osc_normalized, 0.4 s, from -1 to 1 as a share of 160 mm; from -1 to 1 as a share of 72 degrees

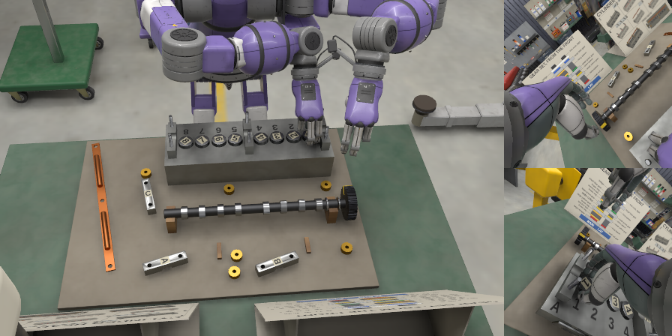R 385 180 103, 0 0 -100, 100 0 0, 37, tips 15 21 124, 24 73 125, 6 74 125, -11 42 57. L 522 234 216, 0 0 -100, -97 25 0, 46, tips 15 -16 124, 24 -77 125, 6 -77 125, -10 -40 66. Base. Camera 1260 -48 1001, -65 6 -76, 8 100 1

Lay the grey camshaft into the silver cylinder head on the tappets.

[-0.001, 0.001, 0.142, 0.000, 0.000, 0.000, 0.20, 0.000, 0.000, 0.000, 0.000, 0.000, 0.000, 0.000, 0.000, 0.000, 0.002, -0.001, 0.034, 0.000, 0.000, 0.000, 0.000, 0.000, 0.000, 0.04, 0.000, 0.000, 0.000, 0.000, 0.000, 0.000, 0.000, 0.000, 0.000, 0.000, 0.000, 0.000, 0.000, 0.000, 0.000]
